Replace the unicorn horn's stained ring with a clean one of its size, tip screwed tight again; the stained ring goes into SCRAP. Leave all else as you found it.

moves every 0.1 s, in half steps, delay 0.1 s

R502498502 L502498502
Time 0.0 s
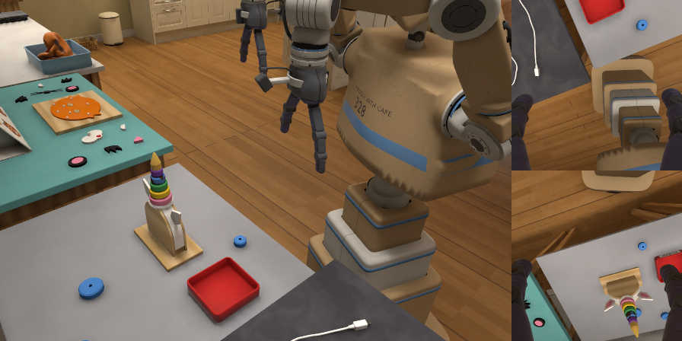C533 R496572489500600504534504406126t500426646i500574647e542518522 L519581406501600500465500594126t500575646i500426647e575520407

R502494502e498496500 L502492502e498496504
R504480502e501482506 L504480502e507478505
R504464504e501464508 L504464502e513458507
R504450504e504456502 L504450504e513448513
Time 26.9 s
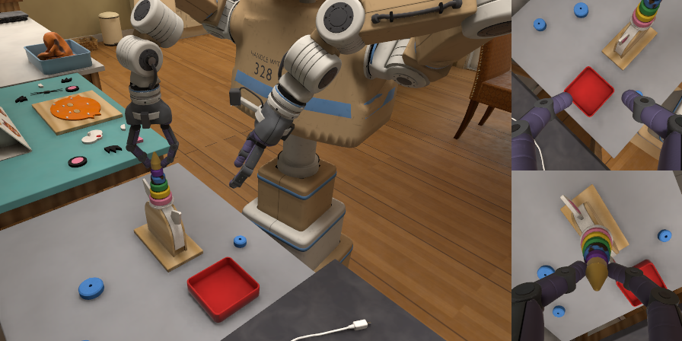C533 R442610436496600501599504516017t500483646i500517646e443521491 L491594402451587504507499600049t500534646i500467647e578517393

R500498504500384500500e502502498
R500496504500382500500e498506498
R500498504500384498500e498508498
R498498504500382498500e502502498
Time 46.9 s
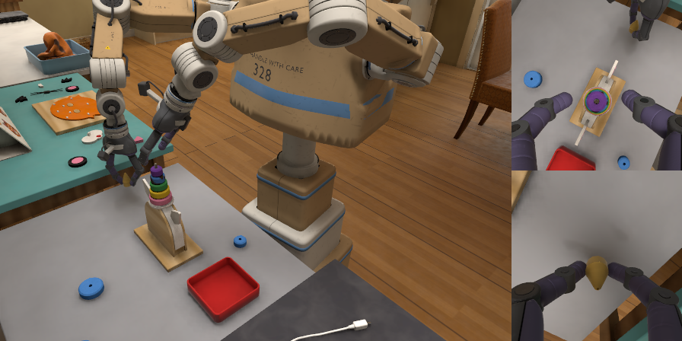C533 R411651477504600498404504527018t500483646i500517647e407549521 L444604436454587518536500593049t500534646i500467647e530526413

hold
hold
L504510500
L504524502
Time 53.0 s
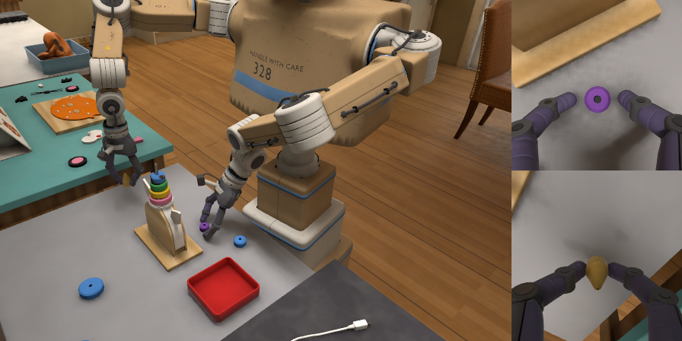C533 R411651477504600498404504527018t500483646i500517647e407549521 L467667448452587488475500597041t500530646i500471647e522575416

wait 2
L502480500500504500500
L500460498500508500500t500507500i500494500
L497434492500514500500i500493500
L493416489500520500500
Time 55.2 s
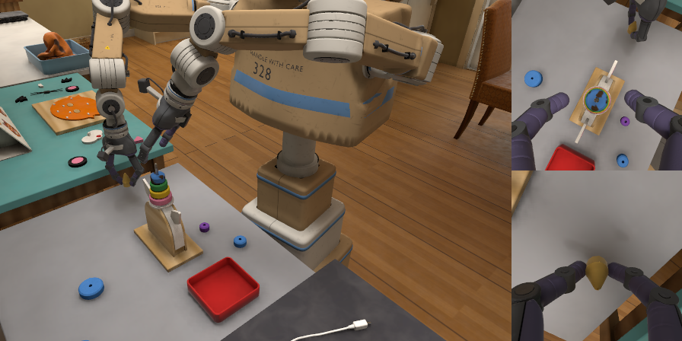C533 R411651477504600498404504527018t500483646i500517647e407549521 L444603436455587518536499593055t500536646i500464647e529533409

hold
hold
L502518502
L502538500
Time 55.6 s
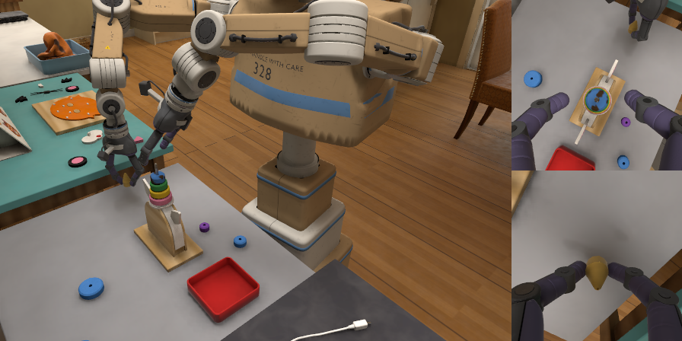C533 R411651477504600498404504527018t500483646i500517647e407549521 L444604436454587518536499593055t500536646i500464647e529533408

L502554500
L504560500
L504550500
L504534502
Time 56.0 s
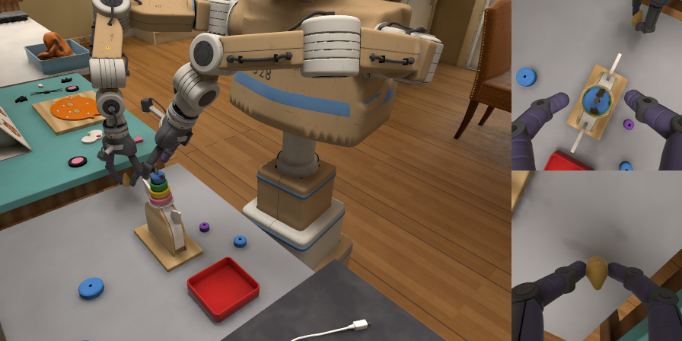C533 R411651477504600498404504527018t500483646i500517647e407549521 L444614435454587518536499593055t500536646i500464647e528540408

L504516502e494506505
hold
hold
Lt500495500i500505500
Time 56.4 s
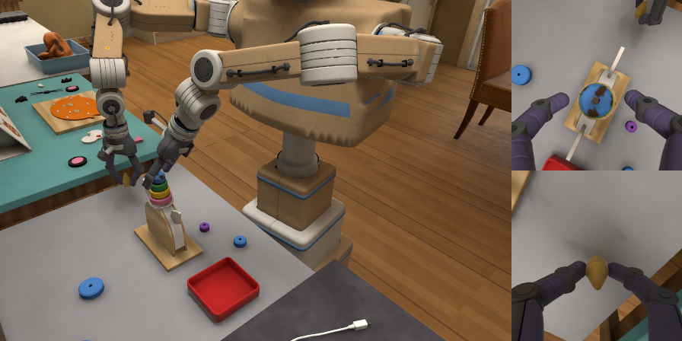C533 R411651477504600498404504527018t500483646i500517647e407549521 L444620436454587518536499593055t500536646i500464647e527542408

hold
Li500505500
Lt500496500i500505500
Lt500496500i500505500
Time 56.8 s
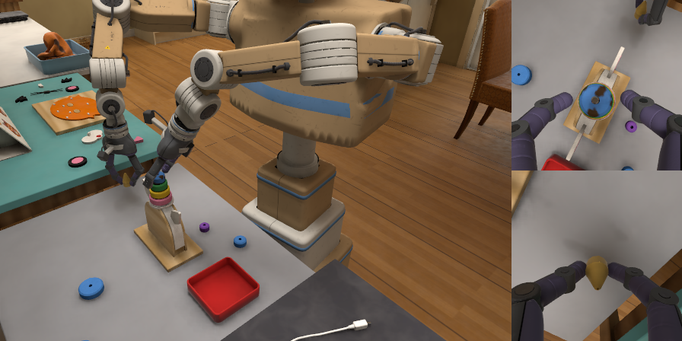C533 R411651477504600498404504527018t500483646i500517647e407549521 L444619436454587518536499593047t500532646i500468647e527542408

Lt500496500i500505500
Lt500496500i500505500
Lt500496500i500505500
Lt500496500i500505500
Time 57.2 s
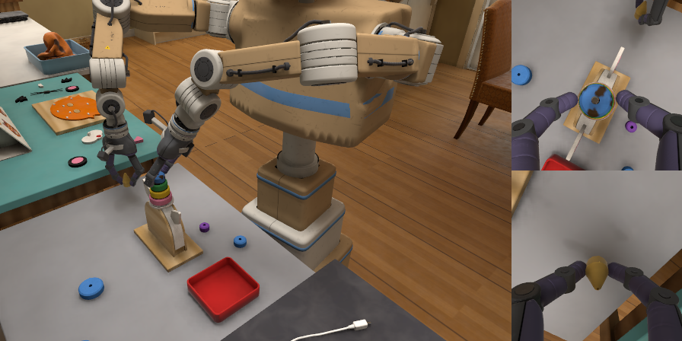C533 R411651477504600498404504527018t500483646i500517647e407549521 L444619436454587518536499593037t500527646i500474647e527542408

Lt500496500i500505500
Lt500496500i500505500
Lt500498500i500505499
Lt500493498i500513496
Lt500487495i500521491
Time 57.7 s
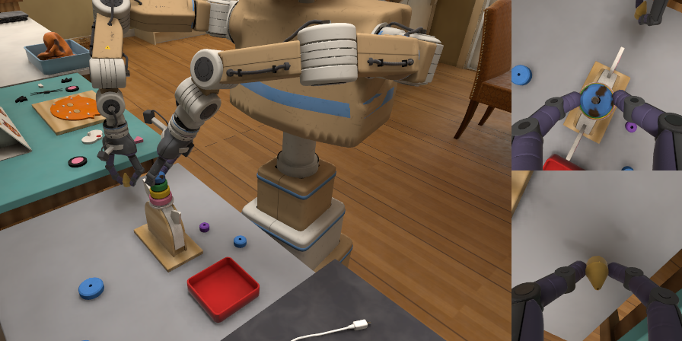C533 R411651477504600498404504527018t500483646i500517647e407549521 L444619436454587518536499593029t500524646i500478647e527542408

L504494500t500485495i500522491
L504478500t500484494i500522491
L504460500
L504448500
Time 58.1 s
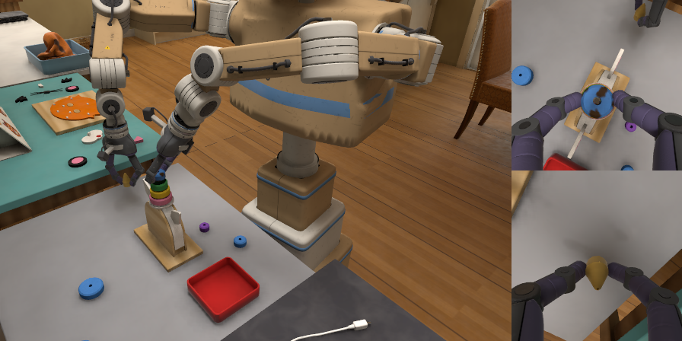C533 R411651477504600498404504527018t500483646i500517647e407549521 L444617436454587518536499593026t500523646i500480646e528541408

L504444500
L504450502
L504462500
Rt500504499i500491497 L504480500
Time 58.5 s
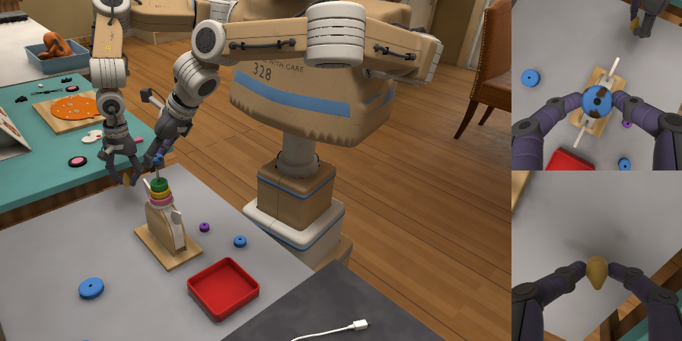C533 R411651477504600498404504527018t500483646i500517647e407549521 L444607435454587518536499593026t500522645i500480646e529534408

hold
hold
L513496491500498500500
L528498477500496500500
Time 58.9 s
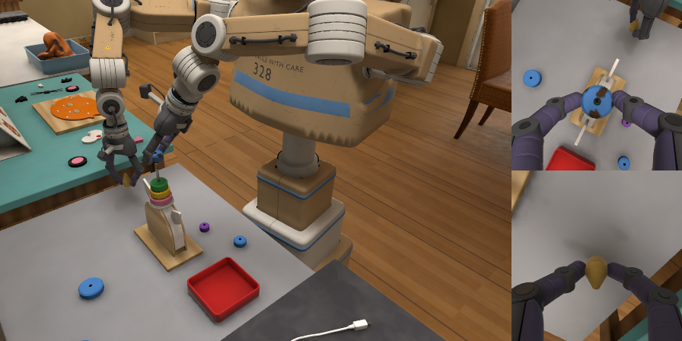C533 R411651477504600498404504527018t500482646i500517646e407549521 L444605435454587518536499593026t500522645i500480646e529533409

L544512461500494500500
L557530448500490500500
L564544441500488500500
L566550437500488500500
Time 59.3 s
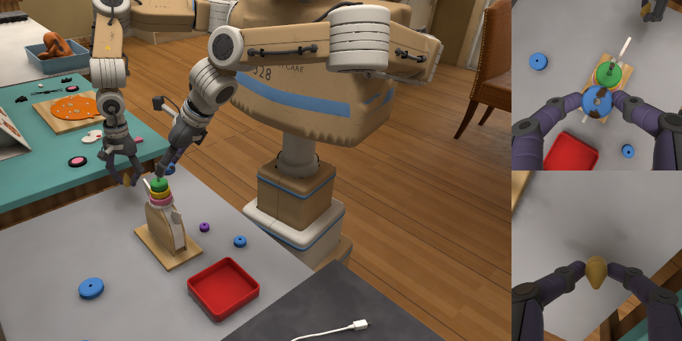C533 R411651477504600498404504527018t500482646i500517646e407549521 L453609426453587515530499595026t500522645i500480646e537534401

L566558437500488498500
L562560441500488498500
L560564443500488500500
L557566446500488500500
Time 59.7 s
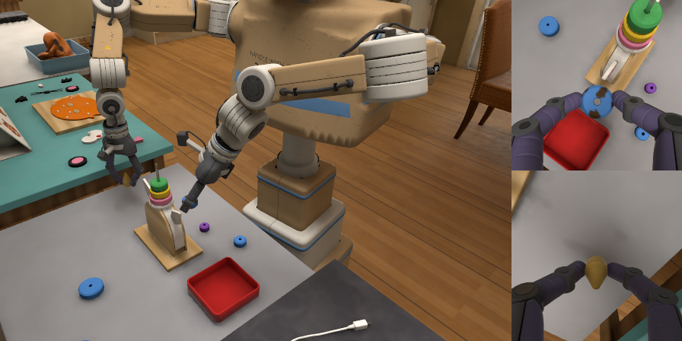C533 R411651477504600498404504527018t500482646i500517646e407549521 L465620415452587512523499597026t500522645i500480646e548541391

L555570446500488500500
L551572448500488500500
L547574451500488500500
L542572457498488500500
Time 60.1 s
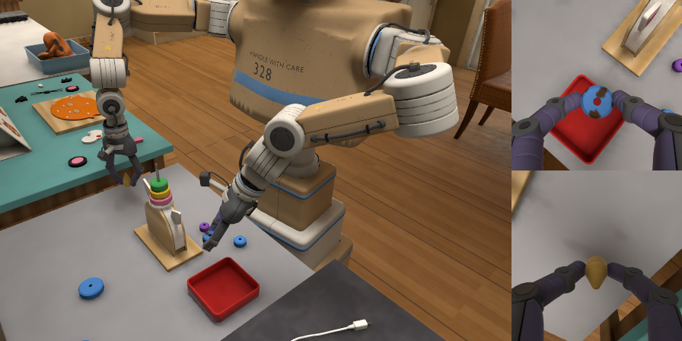C533 R411651477504600498404504527018t500482646i500517646e407549521 L477637402451587507513499599026t500522645i500480646e558550385

L533566468498490500500
L524558477500492500500
L513542489
L506526497
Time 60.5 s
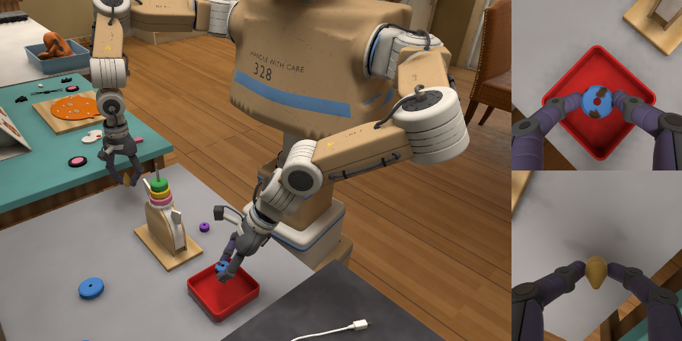C533 R411651477504600498404504527018t500482646i500517646e407549521 L483651395451587504507499600026t500522645i500480646e563559384

L502512502
hold
hold
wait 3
L498496502
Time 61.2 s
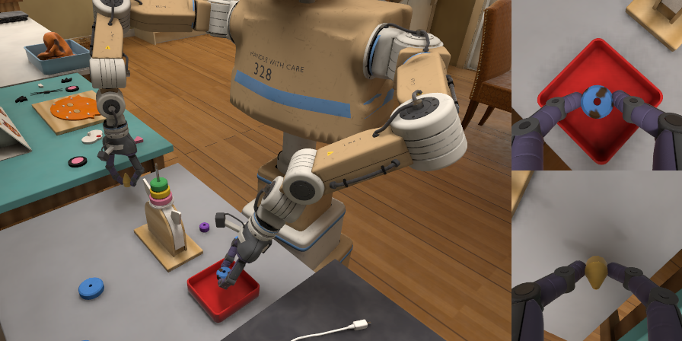C533 R411651477504600498404504527018t500482646i500517646e407549521 L483654395451587504507499600026t500522645i500480646e563562384

hold
hold
hold
L500514504
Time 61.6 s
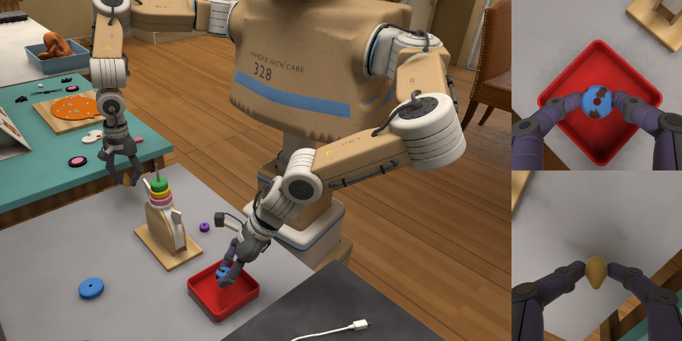C533 R411651477504600498404504527018t500482646i500517646e407549521 L483654395451587504507499600026t500522645i500480646e563562384

L497532506e477514508
L496544504e473514509
L498544502e473518511
L502538502e483520508
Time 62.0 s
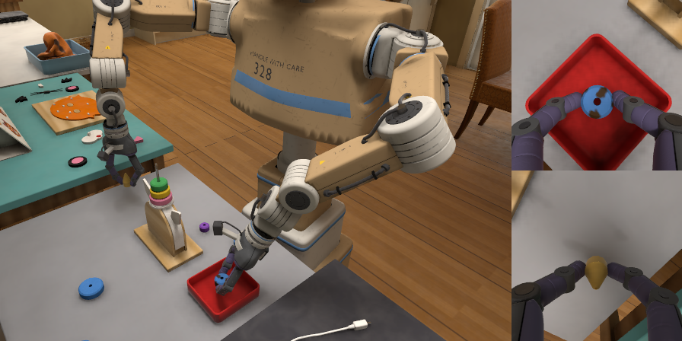C533 R411651477504600498404504527018t500482646i500517646e407549521 L482661396451587504507499600026t500522645i500480646e559564385

L502524502t500488496i500516495e485512508
L504514502t500496499i500506499
Lt500501500i500499500
Lt500503500i500497500
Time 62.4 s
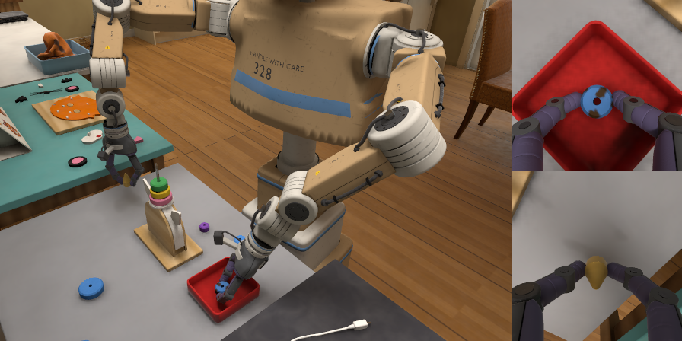C533 R411651476504600498404504527018t500482646i500517646e407549521 L482666396451587504507499600027t500523645i500479646e557567386

Lt500505500i500496500
hold
Lt500502500i500497500
Li500497500
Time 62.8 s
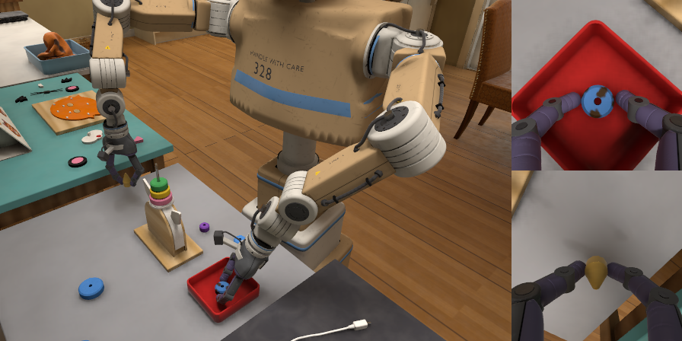C533 R411651477504600498404504527018t500482646i500517646e407549521 L482666396451587504507499600036t500528646i500475646e557567386

Lt500499500
Li500498500
Li500498500
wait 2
L502478502
L502458504
L504436516500498500500t500501500
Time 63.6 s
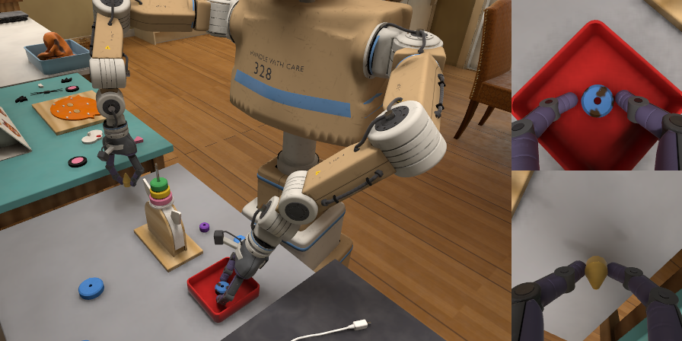C533 R411651477504600498404504527018t500482646i500517646e407549521 L482665396451587504506499600037t500527646i500473646e557566386

L507424531500496500500t500507500i500494500
L514434559500494500500t500510500i500490500
L519454586500494500500
L523470602500492500500t500505500
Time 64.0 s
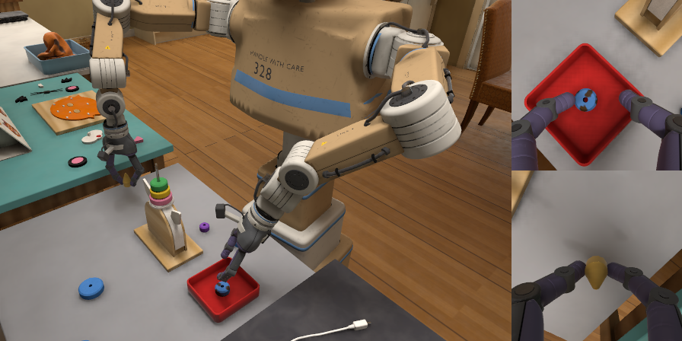C533 R411651477504600498404504527018t500482646i500517646e407549521 L483652403451587502504499600047t500533646i500468646e559557385

L525482606500492500500
L525498604500492500500e438502527
L522510598500494500500e429512536
L518526577500494498500
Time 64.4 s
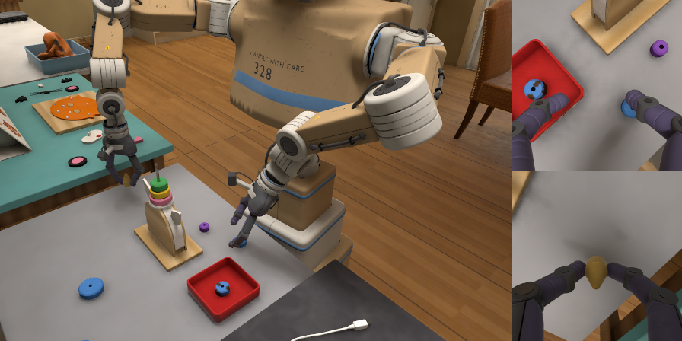C533 R411651477504600498404504527018t500482646i500517646e407549521 L488648424450587499498500600057t500538646i500463646e551556388

L514538553
L507538525500496500500
L505528508
L504516502
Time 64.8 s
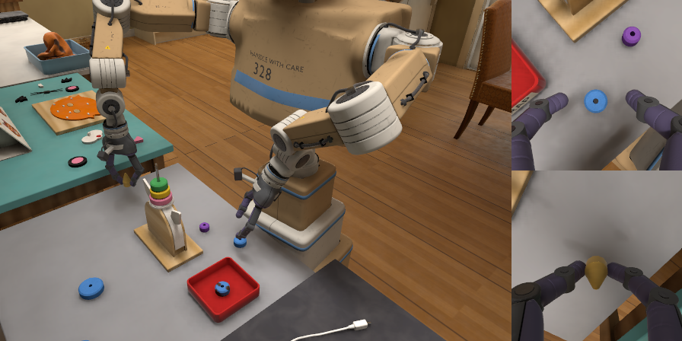C533 R411651477504600498404504527018t500482646i500517646e407549521 L490655435451587498495500600058t500538646i500463646e541562393

hold
hold
hold
L502510500
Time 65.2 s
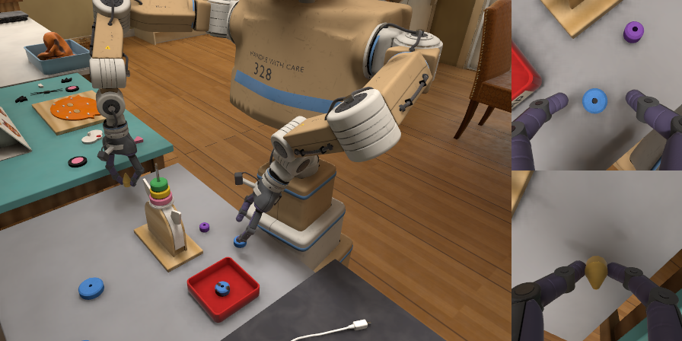C533 R411651477504600498404504527018t500482646i500517646e407549521 L490657435451587497494500600058t500538646i500463646e542565393

L504522498
Rt500506498i500493497 L504534496
L504536496
L504530498
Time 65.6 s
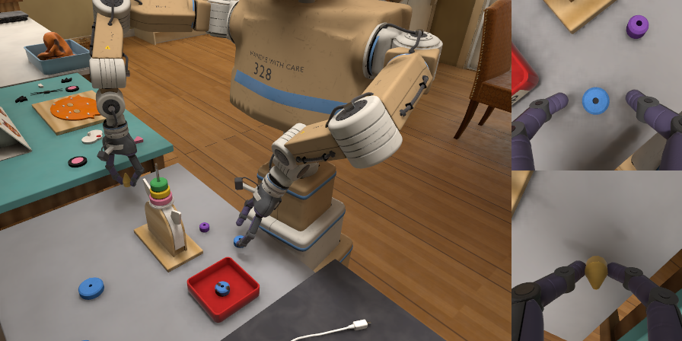C533 R411651477504600498404504527018t500482646i500517646e407549521 L491662435451587497494500600058t500538646i500463646e543569393

L504520500
hold
hold
hold
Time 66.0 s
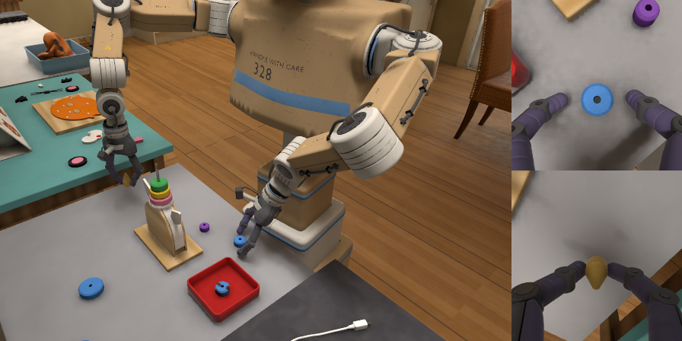C533 R411651477504600498404504527018t500482646i500517646e407549521 L491667435451587497494500600058t500538646i500463646e544573393

L502498502t500495500i500505500
hold
Lt500495500
Lt500495500i500505500
Lt500496500i500504500
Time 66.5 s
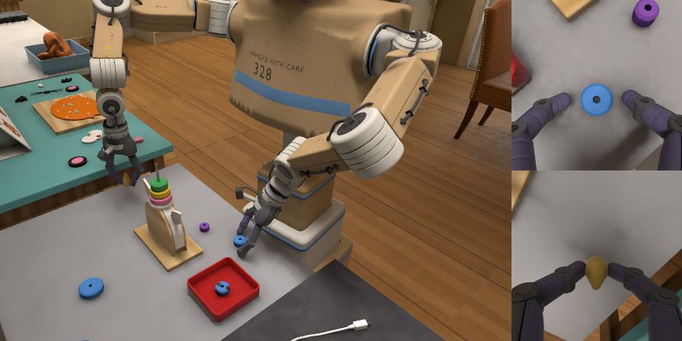C533 R411651477504600498404504527018t500482646i500517646e407549521 L491667435451587497494500600049t500533646i500467646e544573393

Lt500496500i500504500
Lt500495500i500504500
Li500504500
Lt500496500i500504500
